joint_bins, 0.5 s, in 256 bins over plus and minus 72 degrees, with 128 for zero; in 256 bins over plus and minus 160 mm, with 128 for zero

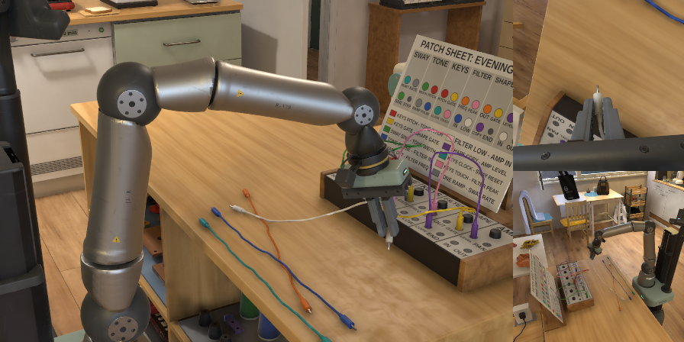R joints 6 2 -11 101 -5 60 -48, 488 -158 119, 25 -16 -95, -50 83 -27, 10. Torso joints 270. Base. Camera -234 -982 677, 45 80 -39, 87 -49 0

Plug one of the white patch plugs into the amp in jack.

136 127 123 139 179 91 129 0 128 128 128 128
